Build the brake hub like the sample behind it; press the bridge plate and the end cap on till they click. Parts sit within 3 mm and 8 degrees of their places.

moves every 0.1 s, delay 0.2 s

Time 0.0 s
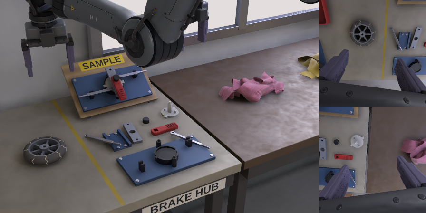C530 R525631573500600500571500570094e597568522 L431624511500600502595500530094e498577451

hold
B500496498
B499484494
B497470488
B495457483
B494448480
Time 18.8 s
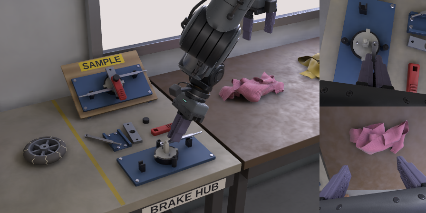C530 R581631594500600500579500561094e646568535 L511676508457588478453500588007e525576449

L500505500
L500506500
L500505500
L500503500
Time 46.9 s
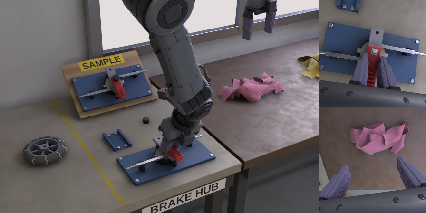C530 R581631594500600500579500561094e646568535 L508674496476587543588500548021e500550427

hold
hold
L500500500
hold
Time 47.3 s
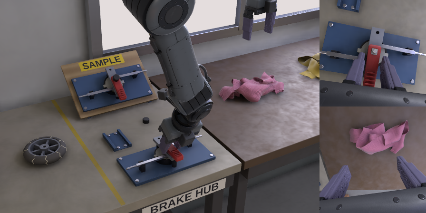C530 R581631594500600500579500561094e646568535 L508674496476587542587500549033e501551427

hold
L498489504
L496479511
L491478525502501501500
L487483539503501501506
L485489547502500501500
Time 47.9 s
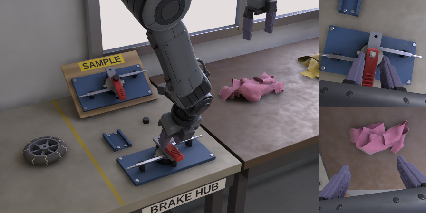C530 R581631594500600500579500561094e646568535 L507669498476587542587500549033e498548427

L484495549502500501500
L484500549503500501500
L484503549503500502500
L484506549503501502500
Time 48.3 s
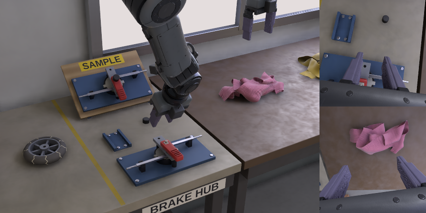C530 R581631594500600500579500561094e646568535 L501664518475585546588500548039e498550434

L485510547502501501500
L486513543502500501500
L488516536502500501500
L493519524502500501500
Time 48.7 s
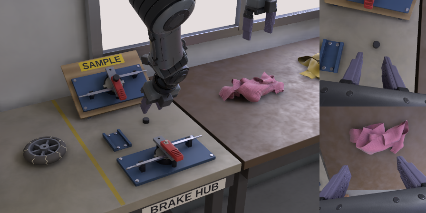C530 R581631594500600500579500561094e646568535 L494667539473583550588500548039e503558447

L496518513
L498511505
L499503501
hold
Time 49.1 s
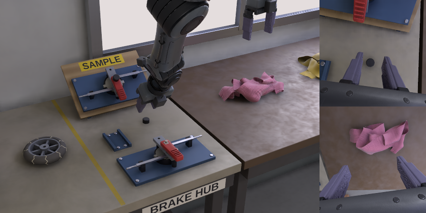C530 R581631594500600500579500561094e646568535 L490675551472581552588500548039e510565460

hold
L500507500
L499514501
L499517503
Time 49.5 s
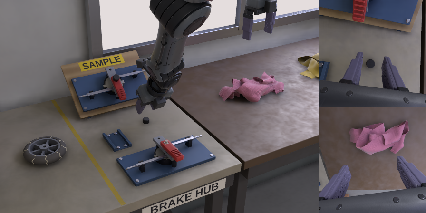C530 R581631594500600500579500561094e646568535 L490676551472581552588500548039e511565461

L499516503
L499512501
L499509500
hold
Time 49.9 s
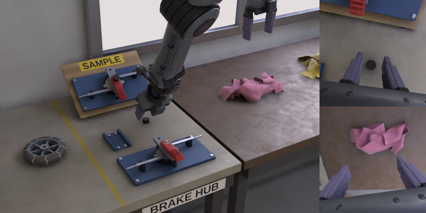C530 R581631594500600500579500561094e646568535 L489682552472581552588500547039e517568467

hold
hold
L500500500500500500460
hold
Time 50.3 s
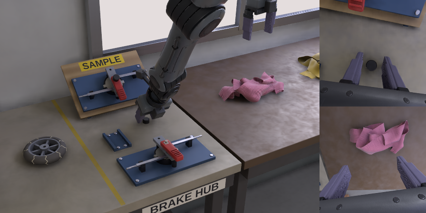C530 R581631594500600500579500561094e646568535 L489685552472581552588500547039e519569469

hold
hold
hold
hold
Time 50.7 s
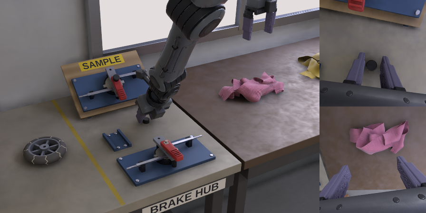C530 R581631594500600500579500561094e646568535 L489685552472581552588500547025e519569469

hold
hold
L500488497500499500500
L501474493500498500500
L504467480500494500500
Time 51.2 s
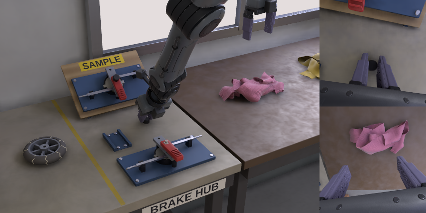C530 R581631594500600500579500561094e646568535 L490684552472581552588500548021e519569469

L509467468500491500500
L513473458500490500500
L514479453500489500500
L515486449500488500500
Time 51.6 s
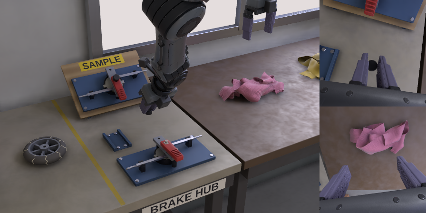C530 R581631594500600500579500561094e646568536 L492670542467581549582500557021e508563453

L515490448500488500500
L516494448500489500500
L515497450500489500500
L513502456500491500500
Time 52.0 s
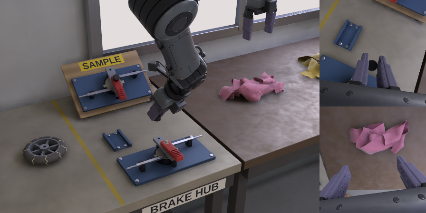C530 R581631594500600500579500561094e646568535 L499663520459581542571500570021e503556436

L510506465500494501500
L506509481
L503510494
L500506501
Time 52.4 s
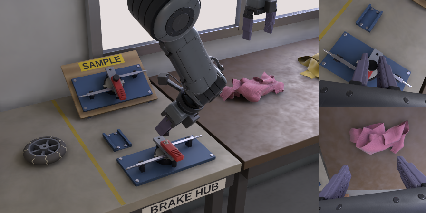C530 R581631594500600500579500561094e646568535 L504664502454581537563500578021e503554428

hold
hold
hold
L500501500
L500502500500500499500
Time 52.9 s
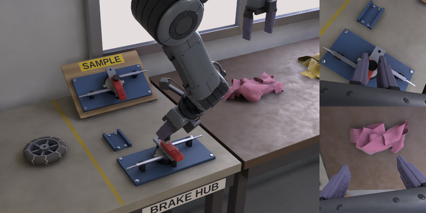C530 R581631594500600500579500561094e646568535 L504667502454581537563500578021e504555428

L500503500
L499503500
L500504500
L501505500
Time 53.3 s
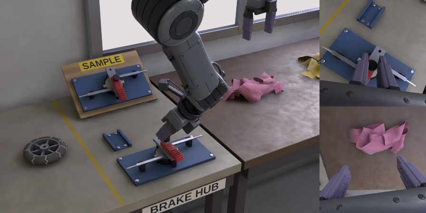C530 R581631594500600500579500561094e646568535 L504668502455581537563500578021e504556428

L501505500
L500507500
L500505500
L500507499
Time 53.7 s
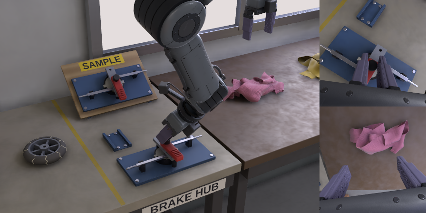C530 R581631594500600500579500561094e646568535 L504669502455581537563500578021e505557429

L500509499
L500510499
hold
L500510499499500500500
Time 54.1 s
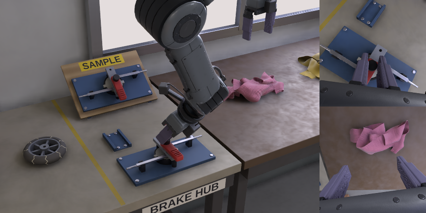C530 R581631594500600500579500561094e646568535 L504670502454581537563499578021e506557429

hold
hold
L500506500
L500503500
L500500500500500500500
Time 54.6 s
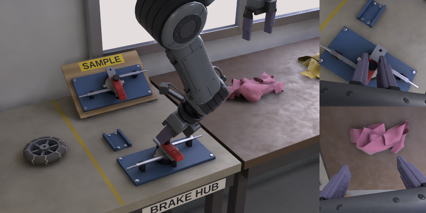C530 R581631594500600500579500561094e646568536 L504670502454581537562500578021e506558429

L500498500
hold
hold
hold
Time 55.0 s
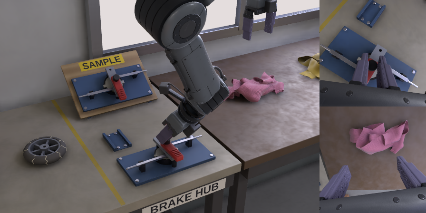C530 R581631594500600500579500561094e646568535 L504669502454581537562500578021e506557429

L500500500
L500501500500500500512
hold
hold
hold
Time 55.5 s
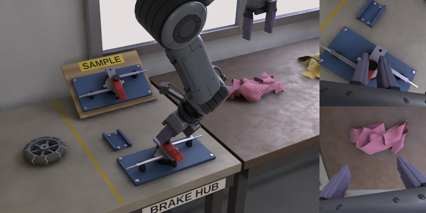C530 R581631594500600500579500561094e646568535 L504670502454581537562500578021e506557429

L500498500
L500487500
L500474499
L503463497
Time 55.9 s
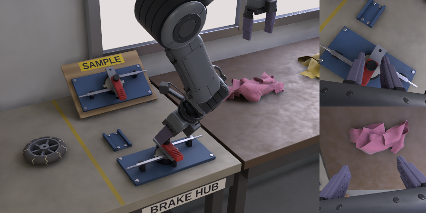C530 R581631594500600500579500561094e646568535 L504669502454581537562500578033e505557429

L507456495500500500527
L512458491
L516465487
L518477485
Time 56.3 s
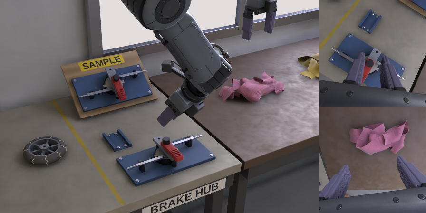C530 R581631594500600500579500561094e646568535 L506651500454581537562499578033e499548425

L517487486
L510495492
L503499498
L500500500
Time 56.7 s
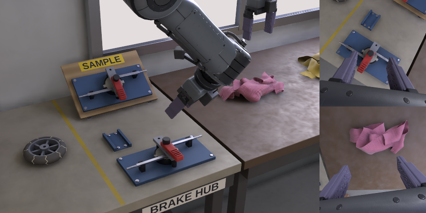C530 R581631594500600500579500561094e646568535 L513642494454581537562499578060e497542422

hold
hold
hold
hold
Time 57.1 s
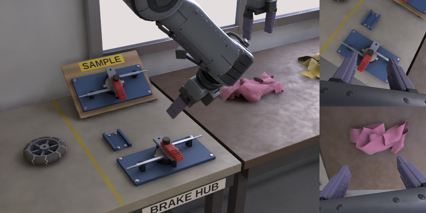C530 R581631594500600500579500561094e646568535 L514642494454581537562500578060e497543422

hold
hold
hold
hold
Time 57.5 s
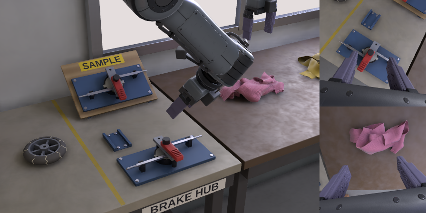C530 R581631594500600500579500561094e646568535 L514642494454581537562500578060e497543422

done
